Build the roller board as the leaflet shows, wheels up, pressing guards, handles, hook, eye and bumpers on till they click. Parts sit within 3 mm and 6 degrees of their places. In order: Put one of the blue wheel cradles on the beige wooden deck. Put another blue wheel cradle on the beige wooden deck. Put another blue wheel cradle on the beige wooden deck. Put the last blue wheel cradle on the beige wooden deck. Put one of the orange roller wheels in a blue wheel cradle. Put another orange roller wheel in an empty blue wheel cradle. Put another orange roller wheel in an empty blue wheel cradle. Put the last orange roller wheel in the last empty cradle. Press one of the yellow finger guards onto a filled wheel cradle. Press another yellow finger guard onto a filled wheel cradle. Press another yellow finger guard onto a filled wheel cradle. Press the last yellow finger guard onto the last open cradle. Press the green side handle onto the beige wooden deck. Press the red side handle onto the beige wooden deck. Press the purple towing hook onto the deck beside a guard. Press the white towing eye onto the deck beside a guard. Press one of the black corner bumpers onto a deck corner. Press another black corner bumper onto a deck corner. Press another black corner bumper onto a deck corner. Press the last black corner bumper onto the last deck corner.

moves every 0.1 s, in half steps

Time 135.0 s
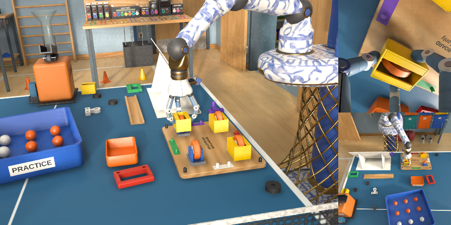C522 R505618542501600500517500401056t500466646i532519646m468518646e560520591

R500526500
R500518500
R500512500
hold
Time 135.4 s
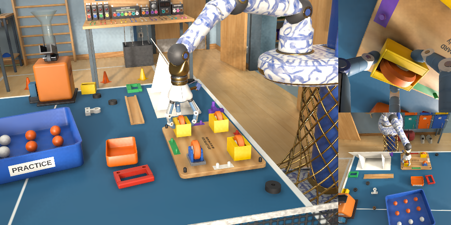C522 R505623542501600500517500401056t500466646i532518646m468518646e559523590

hold
Rt500522492i469485487m530485487
R502508499t500533484i457478474m542477474
R502512499t500535482i455477471m544476471
R502516499
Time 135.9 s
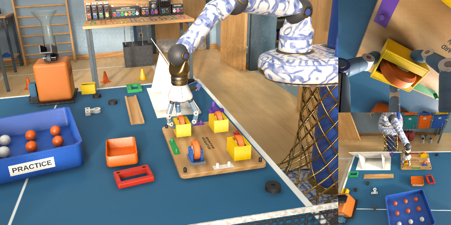C522 R505623542500600500517500401054t500468645i531518645m469518646e559523590

R502520499m545477471
R502524499
R502528499i457475473m543475472
R501530497
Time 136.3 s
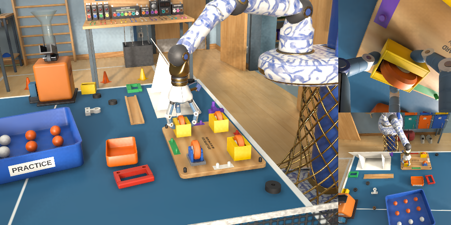C522 R505624542500600499517499401054t500468645i531518645m469518645e559524590

R501536497
R501540497
R496504498500500500500
R499502498
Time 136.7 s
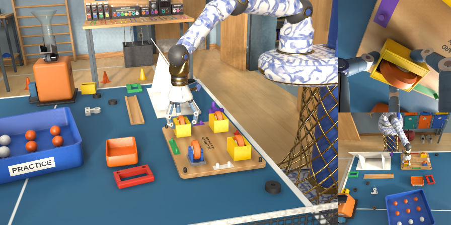C522 R505623542501600499517499401054t500467645i532517645m469517645e559524590

R499506498500500500500
hold
hold
hold
R502504499
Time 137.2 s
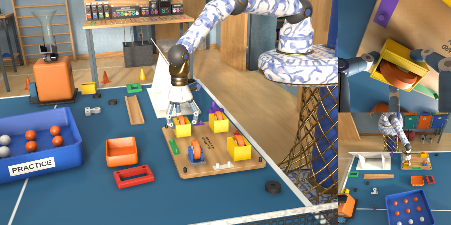C522 R505623542501600499517499401054t500467645i532517645m469517645e559523590

R502502499
hold
hold
R500500500
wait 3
Rt500522492i471484487m529484487
Rt500504499i494497499m506497499
Rt500499500i500500501m499500500
Rt500499500i501500500m499500500
Rt500499500i501501500m500501500
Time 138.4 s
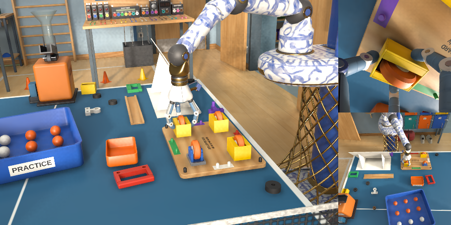C522 R505623542500600499517499401058t500464645i533518646m466518646e559523591

Rt500499500i501501500m499501500
Rt500492500i506504500m495504500
Rt500489500i508506500m492506500
Rt500491501i506505501m494505501
Rt500496501i502502500
